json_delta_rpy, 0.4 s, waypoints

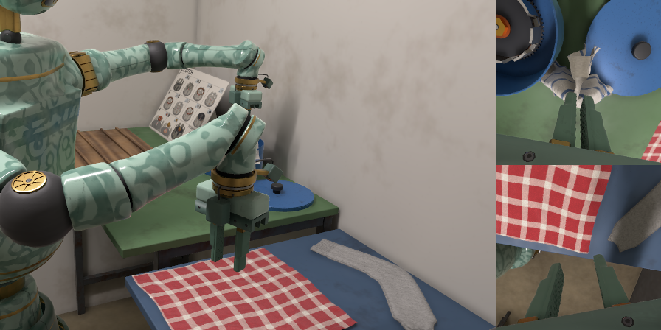R 569 -175 137, 0 0 -100, 90 -44 0, 36. L 468 500 176, 0 -1 -100, 62 -78 1, 7. Base. Camera 692 -869 537, -14 94 -32, 98 17 7

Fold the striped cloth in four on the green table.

{"right": {"position": {"x": 0.0, "y": 0.0, "z": -0.1}}, "left": {"position": {"x": -10.1, "y": 82.5, "z": -9.5}, "rotation": {"roll": 0.5, "pitch": -0.4, "yaw": 1.2}}, "base": {"forward": -0.1, "left": 0.0, "turn_left": 0.0}}
